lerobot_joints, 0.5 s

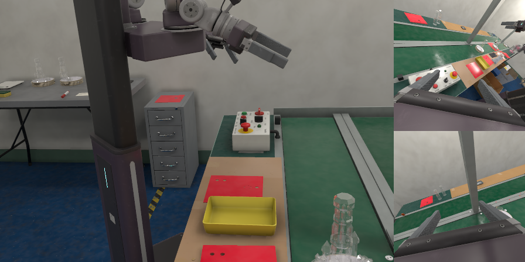R joints 116 35 141 112 60 6, 101 -580 466, 56 -67 -48, -78 -63 -4, 110. L joints 13 70 83 53 70 46, 427 67 340, -18 -81 -56, -96 1 28, 110. Torso joints 913. Camera -670 -1304 661, 53 78 -35, 81 -58 -6
{"right_j1.pos": 116.1, "right_j2.pos": 35.5, "right_j3.pos": 141.3, "right_j4.pos": 112.3, "right_j5.pos": 59.9, "right_j6.pos": 5.9, "right_grip.pos": 100, "left_j1.pos": 12.6, "left_j2.pos": 69.7, "left_j3.pos": 83.4, "left_j4.pos": 53.2, "left_j5.pos": 70.1, "left_j6.pos": 46.0, "left_grip.pos": 100, "t1.pos": 912.9}

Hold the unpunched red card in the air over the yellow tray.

{"right_j1.pos": 117.9, "right_j2.pos": 37.8, "right_j3.pos": 136.4, "right_j4.pos": 99.7, "right_j5.pos": 58.5, "right_j6.pos": 4.7, "right_grip.pos": 79, "left_j1.pos": 11.7, "left_j2.pos": 71.4, "left_j3.pos": 86.9, "left_j4.pos": 55.4, "left_j5.pos": 70.8, "left_j6.pos": 47.6, "left_grip.pos": 81, "t1.pos": 912.8}
